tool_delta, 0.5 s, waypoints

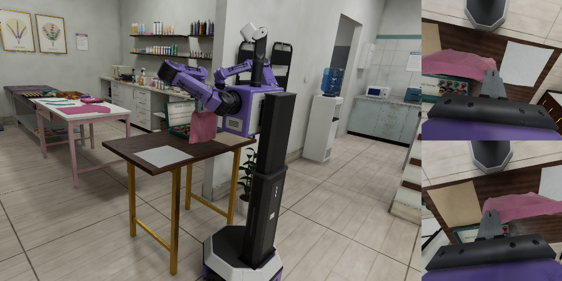R 70 309 1673, 0 100 0, -68 0 -73, 2. L -56 309 1541, 0 100 0, -68 0 -73, 2. Base. Camera 579, 2 31 95, 100 -7 0

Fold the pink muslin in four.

R504500511500500500503 L504500511500500500502 B500500500
